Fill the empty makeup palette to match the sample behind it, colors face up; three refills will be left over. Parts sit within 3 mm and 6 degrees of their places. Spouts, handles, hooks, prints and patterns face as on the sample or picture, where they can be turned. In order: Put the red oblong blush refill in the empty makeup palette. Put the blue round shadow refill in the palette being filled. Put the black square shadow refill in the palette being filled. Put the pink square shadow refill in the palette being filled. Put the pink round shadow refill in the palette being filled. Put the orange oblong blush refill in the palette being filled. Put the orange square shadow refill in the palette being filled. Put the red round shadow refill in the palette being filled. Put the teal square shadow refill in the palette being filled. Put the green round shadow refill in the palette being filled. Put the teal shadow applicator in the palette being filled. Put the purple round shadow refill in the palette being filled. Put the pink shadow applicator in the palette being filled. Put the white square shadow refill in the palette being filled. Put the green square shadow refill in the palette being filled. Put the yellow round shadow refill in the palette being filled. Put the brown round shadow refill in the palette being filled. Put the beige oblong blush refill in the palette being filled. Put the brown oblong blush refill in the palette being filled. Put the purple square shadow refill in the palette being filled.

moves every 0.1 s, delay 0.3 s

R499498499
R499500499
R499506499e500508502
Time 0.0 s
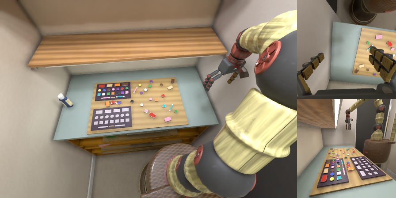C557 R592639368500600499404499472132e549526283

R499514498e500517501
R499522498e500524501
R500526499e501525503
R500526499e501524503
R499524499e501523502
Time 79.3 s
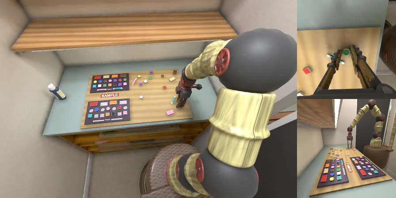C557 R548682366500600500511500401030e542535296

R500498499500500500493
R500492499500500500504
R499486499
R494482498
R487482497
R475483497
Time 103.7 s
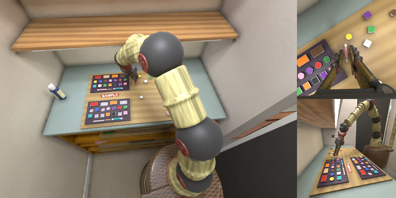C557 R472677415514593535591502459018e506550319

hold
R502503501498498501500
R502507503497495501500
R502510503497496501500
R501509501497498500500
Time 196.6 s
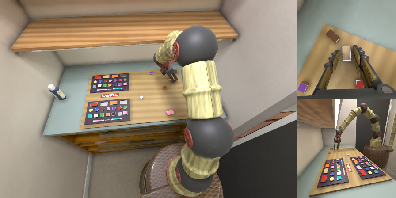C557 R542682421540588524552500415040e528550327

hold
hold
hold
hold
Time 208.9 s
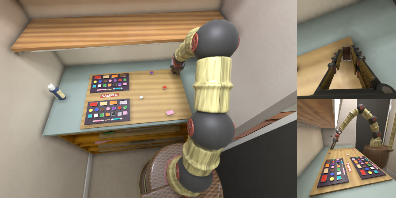C557 R549682438511588546597500477028e541548330

R495479494505502501500
R489480489503506502500
R478482483500510503500
R468486477498512504500
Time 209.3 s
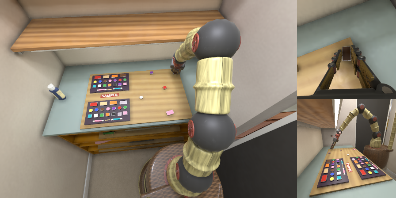C557 R549680438511587549597501477028e541547328

R458491471496514505500
R453496467494516505500
R451499465492517504500
R451500465492517503500
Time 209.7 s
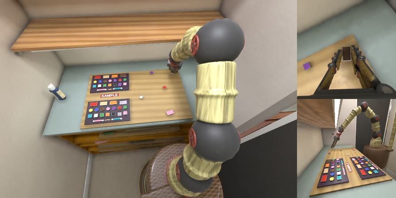C557 R542673432513586549594505466028e537543320

R451500465493516503500
R451500465494517503500
R452499464495517503500
R452499464496517502500
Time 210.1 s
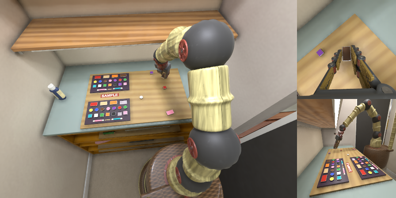C557 R524672419519591538583506445028e528541315

R452499464496517502500
R452500465497517502500
R452500465497517501500
R452500464497517501500
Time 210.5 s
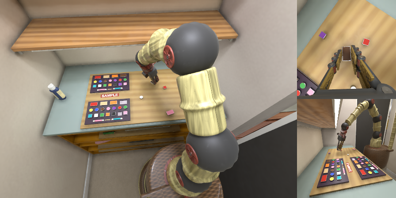C557 R505672406524593527568504427028e519541312

R452499464498517501500
R452499464498517501500
R452499464498517500500
R453500465498517500500
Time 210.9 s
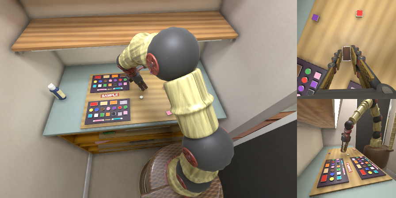C557 R488672394529594520551502414028e510542310

R458502468499516499500
R465504473499514499500
R475505480499511500500
R484504487499508500500
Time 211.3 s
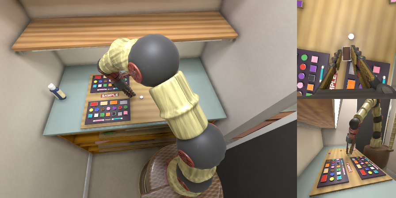C557 R467672378533594510527501404028e500545308

R494502493
hold
R500499499500500501500
hold
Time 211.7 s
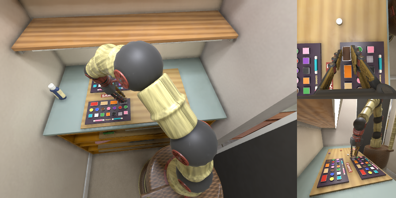C557 R456674370536593504511500401028e493548308

hold
R501498500
hold
R503497500
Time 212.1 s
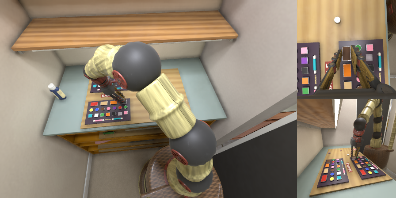C557 R455675369536593504510500400028e492549308

hold
R502498500
hold
hold
hold
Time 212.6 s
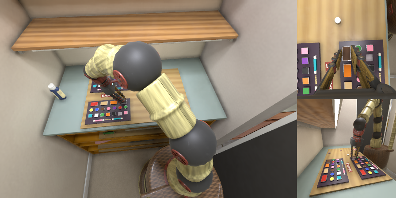C557 R455675370536593504510500401028e493548308

R502502499
R504506499500501500500
R504508499
R502506500
R502503499
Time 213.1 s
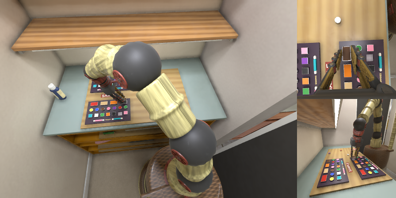C557 R455676370536593504510500401028e493549309

R503501499
R503500499
R502500500
hold
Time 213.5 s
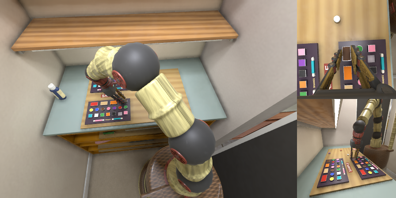C557 R456678370536593503509500400028e492550309

hold
R502499499
hold
hold
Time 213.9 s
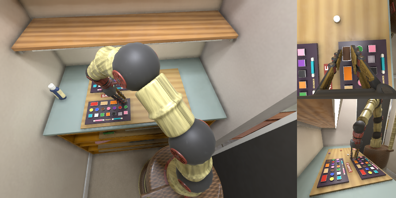C557 R456679370536593503509500400028e492550310

R502499499500500500510
R502499499500500500505
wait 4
R501495499
R501489499
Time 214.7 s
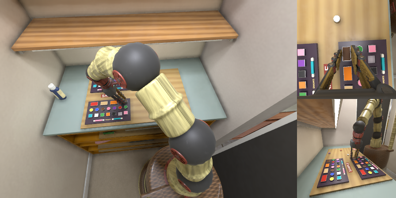C557 R456679370536593503509500400031e492550310

R503484502500497501500
R506483507500493502500
R513486516500487502505
R521492526500480503500
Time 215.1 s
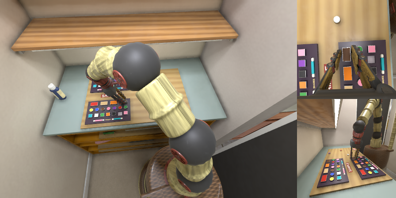C557 R456678370536593503509500400033e493549309

R528496536500474503500
R533497543501471503500
R535498546502470503500
R536498547503470502500
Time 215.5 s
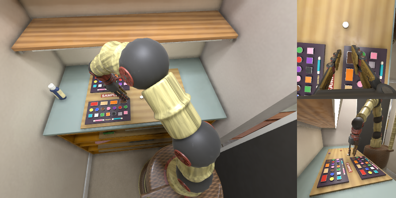C557 R461673376532594509526500403033e498546308

R536498547504469501500
R536498548506469500500
R536498548506470499500
R536498548507470498500
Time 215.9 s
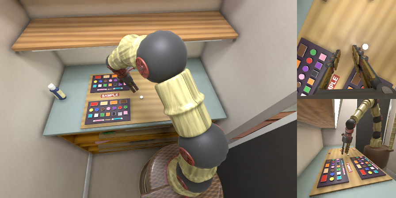C557 R473673394522595521562503422038e507544311

R536498548509470497500
R537500547511470496500
R534501544513471495500
R530503539512473495500
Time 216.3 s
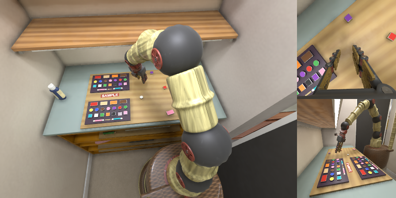C557 R487673413511594534589506454038e515543315

R524504530509478495500
R517504521506484495500
R510503512503490496500
hold
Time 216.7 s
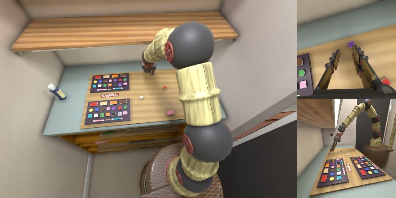C557 R500675431499587549600505494038e523545321

hold
hold
hold
hold
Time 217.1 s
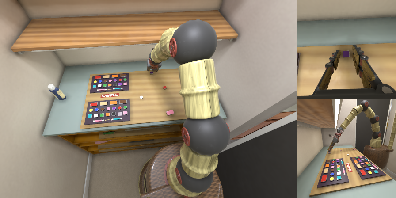C557 R504676437495585552599500510038e525546325

hold
R500499499
R500500498
hold
hold
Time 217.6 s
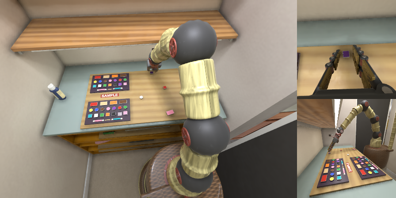C557 R504676437495585553599500510038e525546325

R501498499
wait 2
R500502500499498500500
R500506501499497500500
R500509501498498500500
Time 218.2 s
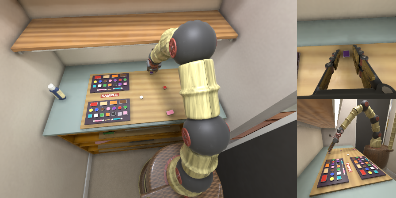C557 R504677437495585553599500510038e525546325

R501508500498499500500
R501506499
R501504499499500500484
R500502498
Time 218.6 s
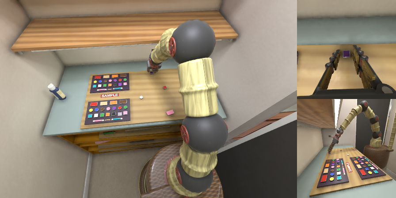C557 R504679437494586551599500513038e525547327

R500500499
R501500499
hold
hold
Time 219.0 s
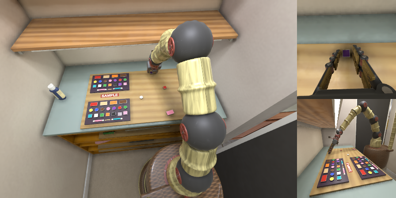C557 R504682437494587549599500513038e525548329

R500498499501500501490
hold
R501498499500500500500
R501498499500500500492
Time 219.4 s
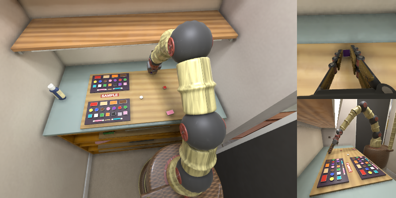C557 R504682437494587549599500513025e525549329

R501499499500500500500
R501499499
hold
hold
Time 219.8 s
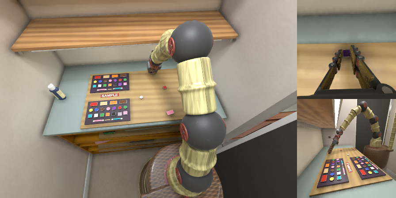C557 R504682437493587550599500513024e525548329

R500492499502500500500
R500485498504500501500
R497480493503504502500
R494480486500508503500
R487483476496513504500
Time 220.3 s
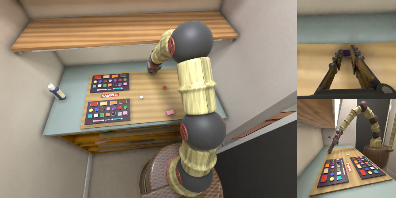C557 R504682437493586550599500513024e525548328

R481487467493518504500
R475493458490521504500
R472497453488523504500
R470499450489524505500
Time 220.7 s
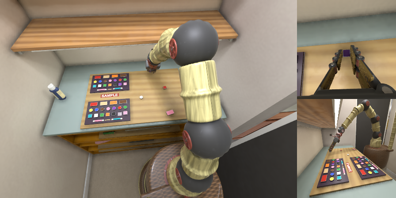C557 R501674432495585552600504503024e524544321

R470500449491524504500
R471499449493524503500
R471499449494524502500
R471499449495524502500
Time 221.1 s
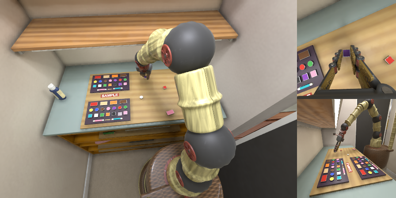C557 R491673415505592540596507471024e519541313

R471500448495524501500
R472500448495524500500
R471499449495524500500
R471499449496525500500
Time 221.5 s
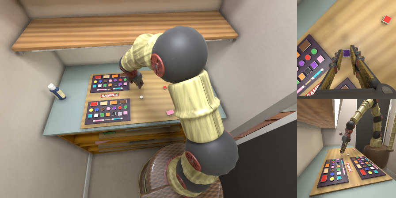C557 R479672395514594531581507441024e513540306

R471499449496525499500
R471500448497525498500
R471500450498524498500
R474502454498523498500
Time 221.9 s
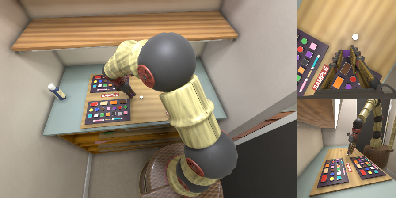C557 R468672375523595520557504418024e506540301

R479504461499520498500
R485506472499516498500
R491505482499511499500
R496502491499506500500
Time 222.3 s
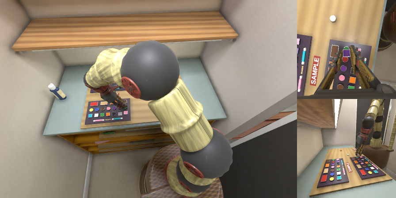C557 R457673356531594510527501404024e499541297

hold
hold
hold
R502503499500500499500
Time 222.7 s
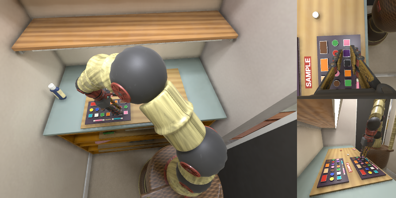C557 R452675348535594504510500401024e494543297

R503507499
R502509499
R501506499
R502503499
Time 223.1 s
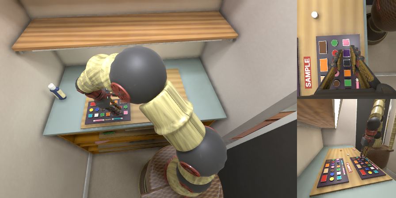C557 R452675348535594504510500401024e494544298

R503501499
R503502499
hold
hold
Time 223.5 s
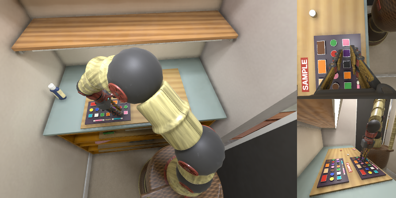C557 R452678348536593504510500401024e492545298

R502499499
hold
hold
R502498499500500500510
R502498499500500500506
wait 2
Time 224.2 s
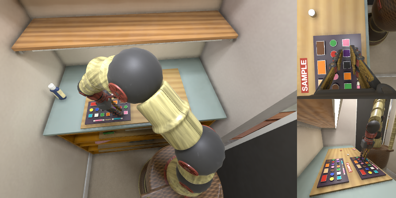C557 R453679348535594504510500400024e492545299

hold
hold
R501495500
R501489500
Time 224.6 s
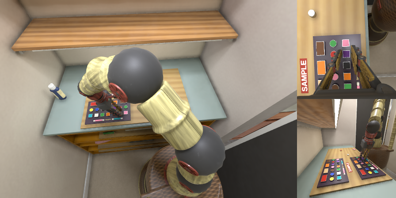C557 R453679348535594504510500400030e492545298

R504484499
R508481499
R517482499500500500530
R527485501
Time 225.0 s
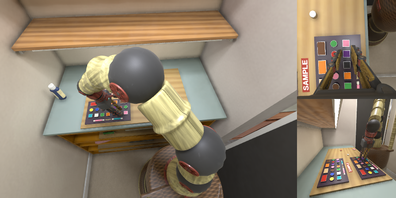C557 R453677348535593504510500401030e493545298

R537487501
R544489501
R548485500
R549479500500500499500
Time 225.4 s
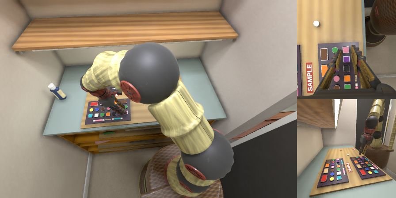C557 R460671348535594504510500401030e499540295

R548472501
R548471501
R545473501
R540476501
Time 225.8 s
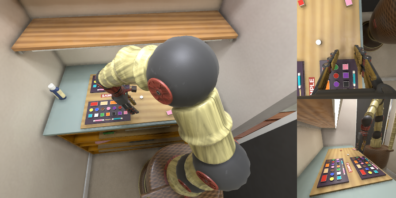C557 R479665349535594503510500401053e511535290

R531481501
R522487500
R512492500
R505495500
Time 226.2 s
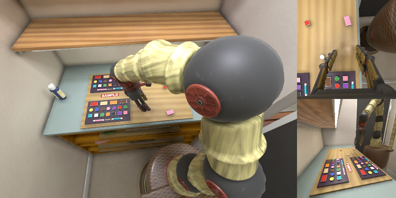C557 R495655349535594503510500401060e524529282

hold
hold
hold
hold
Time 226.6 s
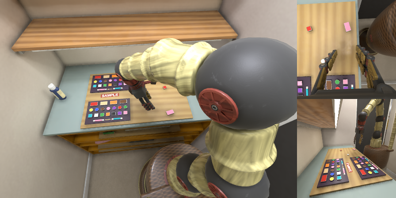C557 R499653350535593503510500401060e527528279

hold
hold
hold
hold
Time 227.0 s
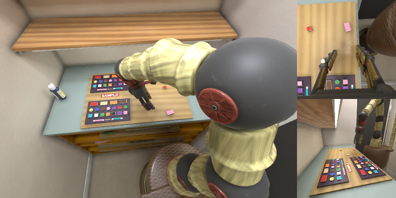C557 R499653350536593503510500400060e527528279

hold
hold
hold
hold
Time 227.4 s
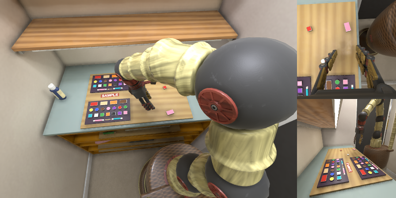C557 R499653350536593503510500400060e527528279

done
